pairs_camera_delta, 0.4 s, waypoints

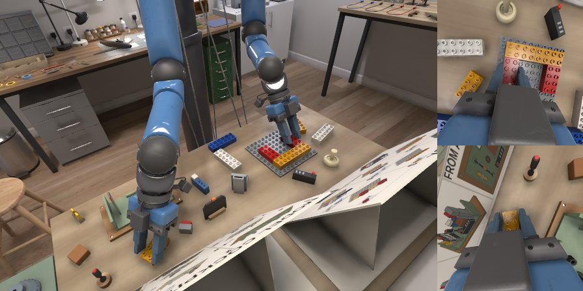R -152 230 519, -16 95 27, -88 -26 40, 39. L 233 -26 758, 36 90 24, -82 43 -38, 30. Base. Camera 530, -8 -75 -66

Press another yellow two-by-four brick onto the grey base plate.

R: position x=+0 y=+0 z=-1 rotation rx=+0.2 ry=+0.0 rz=+0.0 grip=-19 | L: position x=+0 y=+1 z=+2 rotation rx=+0.4 ry=+0.0 rz=-0.1 grip=+11 | base forward=+0 left=+0 turn_left=+0.0
